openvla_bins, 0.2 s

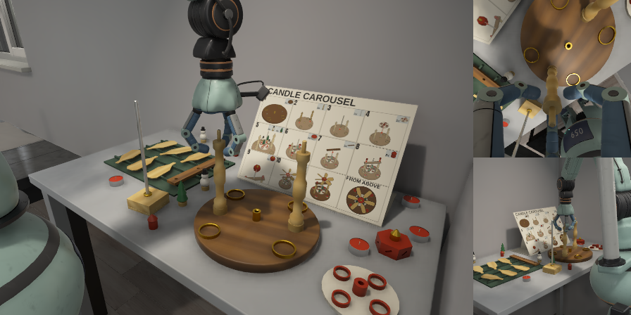R -36 -12 605, 0 92 40, -33 38 -86, 38, tips 0 -28 132, 23 13 132, -23 14 132. Base. Camera 399, 1 -92 -40

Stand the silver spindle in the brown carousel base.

128 118 124 128 128 128 69 128 128 128 128 128 128 128 128 128 128 128 128
